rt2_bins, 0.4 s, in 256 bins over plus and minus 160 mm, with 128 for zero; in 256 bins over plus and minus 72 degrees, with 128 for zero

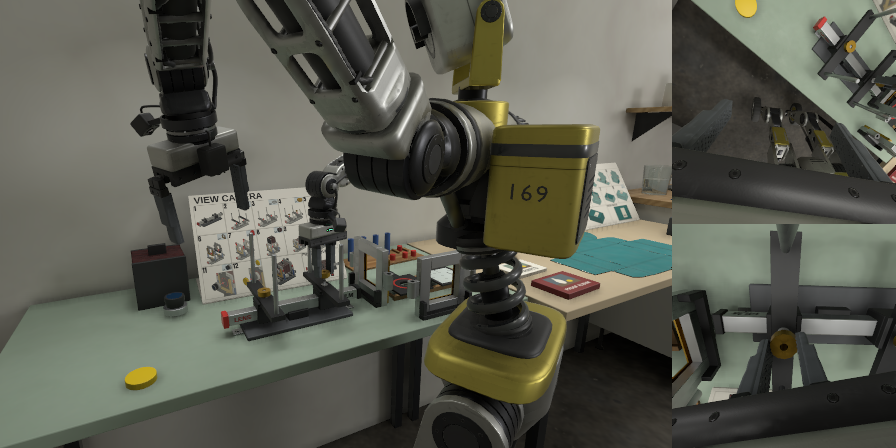R 393 -76 112, 0 0 -100, 21 98 0, 27. L 322 276 321, 13 -23 -97, -1 -97 23, 110. Base. Camera -161 613 450, 58 -78 -24, -80 -60 -1

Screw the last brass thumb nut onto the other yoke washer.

0 128 128 118 128 128 128 254 128 128 128 128 128 128 0 128 128 128
